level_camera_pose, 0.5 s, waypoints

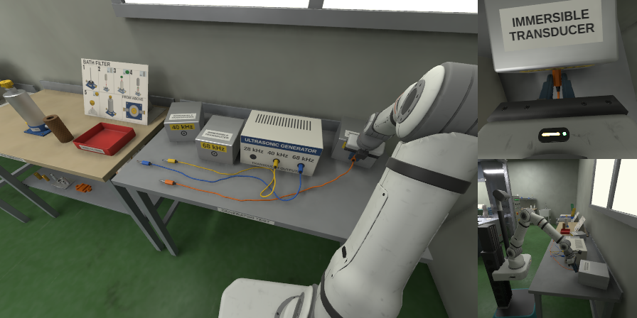R 465 519 559, 20 91 38, 89 0 -46, 15. Base. Camera 576, 0 69 73, 100 0 0
R616630390520591538589500454015 B500500500

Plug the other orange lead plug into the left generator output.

R616630389520591538589500454029
